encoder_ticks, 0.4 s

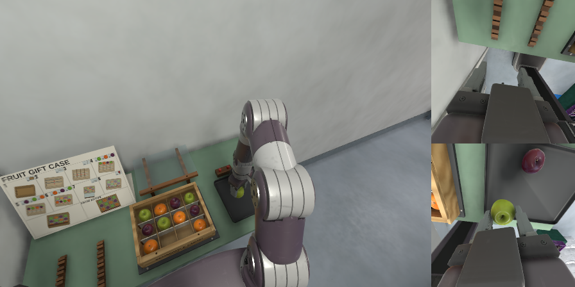R joints 19 29 35 101 -2 14 -38, 382 -302 130, 1 -1 -100, 35 -94 1, 51. L joints 50 10 46 108 -1 15 -49, 244 407 169, -1 0 -100, 0 -100 0, 70. Torso joints 808. Base. Camera 16 -32 884, 63 -28 -72, -40 -92 0
2266,2380,2446,3199,2029,2207,1616,51,2615,2165,2576,3278,2036,2222,1492,70,808,0,0,2048

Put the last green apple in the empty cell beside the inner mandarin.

2075,2337,2479,3269,2049,2151,1788,48,2615,2165,2576,3278,2039,2222,1489,70,808,0,0,2048
